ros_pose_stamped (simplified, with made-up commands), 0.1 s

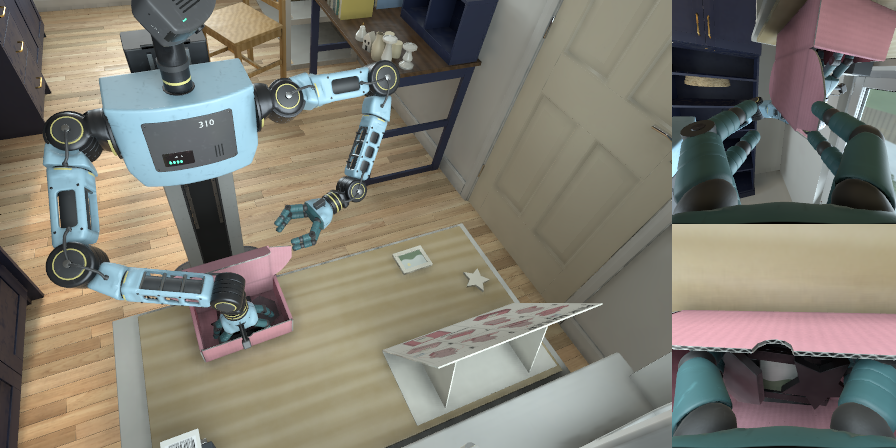R 442 1 33, -3 9 -100, 0 -100 -9, 102, tips 19 -56 132, 19 63 130, -19 71 127, -19 -74 126. L 286 171 175, 28 -94 -18, 95 30 -10, 53, tips 18 35 131, 19 -35 131, -19 -35 131, -19 35 131. Base. Camera 931 -45 1051, -56 31 -77, 40 91 8
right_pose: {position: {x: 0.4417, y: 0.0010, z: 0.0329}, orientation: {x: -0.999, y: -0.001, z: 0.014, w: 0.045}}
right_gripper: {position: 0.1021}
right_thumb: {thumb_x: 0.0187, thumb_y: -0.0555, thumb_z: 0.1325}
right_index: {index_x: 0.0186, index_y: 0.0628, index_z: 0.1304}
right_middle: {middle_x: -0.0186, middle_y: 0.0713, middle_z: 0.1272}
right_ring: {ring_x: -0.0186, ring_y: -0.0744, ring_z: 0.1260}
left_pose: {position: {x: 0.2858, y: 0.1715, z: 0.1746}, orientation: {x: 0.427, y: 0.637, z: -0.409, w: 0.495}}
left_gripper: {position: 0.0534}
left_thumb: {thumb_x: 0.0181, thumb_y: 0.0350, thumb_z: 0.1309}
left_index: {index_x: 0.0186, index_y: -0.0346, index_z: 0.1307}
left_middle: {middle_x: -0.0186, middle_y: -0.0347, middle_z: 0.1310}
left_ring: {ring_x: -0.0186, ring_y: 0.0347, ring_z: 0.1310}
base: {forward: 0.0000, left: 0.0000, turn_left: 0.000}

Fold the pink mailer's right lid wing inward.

right_pose: {position: {x: 0.4413, y: 0.0011, z: 0.0300}, orientation: {x: -0.999, y: 0.000, z: 0.016, w: 0.047}}
right_gripper: {position: 0.0874}
right_thumb: {thumb_x: 0.0188, thumb_y: -0.0533, thumb_z: 0.1325}
right_index: {index_x: 0.0186, index_y: 0.0507, index_z: 0.1333}
right_middle: {middle_x: -0.0186, middle_y: 0.0661, middle_z: 0.1292}
right_ring: {ring_x: -0.0186, ring_y: -0.0643, ring_z: 0.1303}
left_pose: {position: {x: 0.2815, y: 0.1414, z: 0.1629}, orientation: {x: 0.437, y: 0.624, z: -0.371, w: 0.532}}
left_gripper: {position: 0.0536}
left_thumb: {thumb_x: 0.0181, thumb_y: 0.0351, thumb_z: 0.1309}
left_index: {index_x: 0.0186, index_y: -0.0347, index_z: 0.1308}
left_middle: {middle_x: -0.0186, middle_y: -0.0350, middle_z: 0.1311}
left_ring: {ring_x: -0.0186, ring_y: 0.0350, ring_z: 0.1311}
base: {forward: -0.0001, left: 0.0000, turn_left: 0.000}
